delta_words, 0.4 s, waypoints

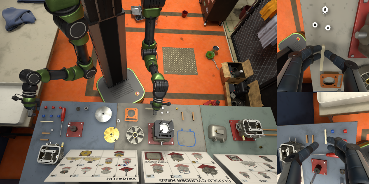R -568 916 272, -25 94 -23, -5 23 97, 20, tips 0 -19 146, 12 17 147, -12 18 147. L 156 1027 332, 2 100 2, -12 2 -99, 5, tips 0 11 144, 12 -11 145, -12 -11 146. Base. Camera 1080, 4 91 41, 100 -4 0

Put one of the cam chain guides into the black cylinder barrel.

R right 0 open 1t500500500i500500500m500500500 L right 13 up 141 near 37 tipnear 15 cw 13 tipright 12 close 5t500498499i500503499m500502499 B500500500
